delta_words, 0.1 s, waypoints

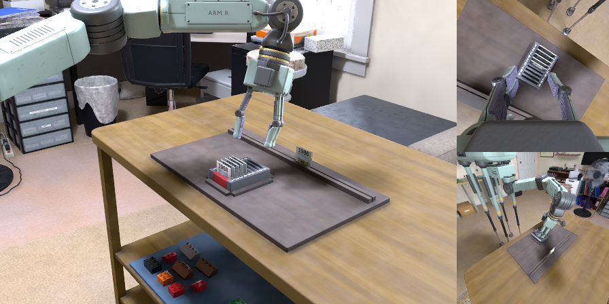R 55 382 916, -24 93 -28, -91 -12 39, 58. Camera 491, 0 42 91, 100 0 0

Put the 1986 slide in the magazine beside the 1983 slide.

R right 19 down 1 away 7 tipaway 8 ccw 21 tipright 2
